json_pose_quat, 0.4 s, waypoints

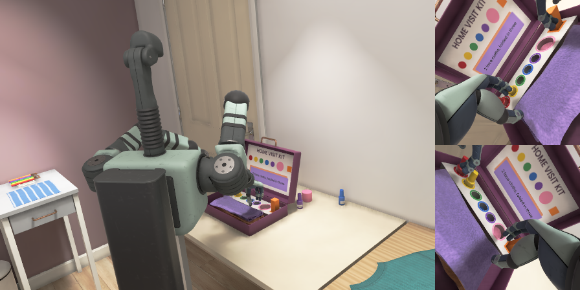R 489 -189 88, 0 0 -100, 90 -43 0, 43, tips 13 12 105, 20 67 105, 5 67 105, -9 33 55. L 603 -36 89, 0 -1 -100, -70 72 -1, 42, tips 12 -12 105, 20 -67 105, 6 -67 105, -9 -34 55. Base. Camera -881 -502 798, 91 29 -30, 27 -96 -11
{"right": {"position": [0.489, -0.189, 0.088], "rotation": [0.001, 0.846, 0.532, -0.002], "gripper": 0.043, "thumb": [0.013, 0.012, 0.105], "index": [0.020, 0.067, 0.105], "middle": [0.005, 0.067, 0.105], "ring": [-0.009, 0.033, 0.055]}, "left": {"position": [0.603, -0.036, 0.089], "rotation": [0.000, 0.375, -0.927, 0.004], "gripper": 0.042, "thumb": [0.012, -0.012, 0.105], "index": [0.020, -0.067, 0.105], "middle": [0.006, -0.067, 0.105], "ring": [-0.009, -0.034, 0.055]}, "base": [0.000, 0.000, 0.000]}

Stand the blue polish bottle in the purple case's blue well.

{"right": {"position": [0.484, -0.242, 0.118], "rotation": [-0.004, 0.769, 0.639, -0.004], "gripper": 0.034, "thumb": [0.013, 0.016, 0.105], "index": [0.020, 0.065, 0.105], "middle": [0.005, 0.064, 0.105], "ring": [-0.009, 0.034, 0.055]}, "left": {"position": [0.570, 0.006, 0.129], "rotation": [-0.001, 0.333, -0.943, 0.000], "gripper": 0.030, "thumb": [0.012, -0.019, 0.105], "index": [0.020, -0.060, 0.105], "middle": [0.006, -0.060, 0.105], "ring": [-0.009, -0.034, 0.054]}, "base": [0.000, 0.000, 0.001]}
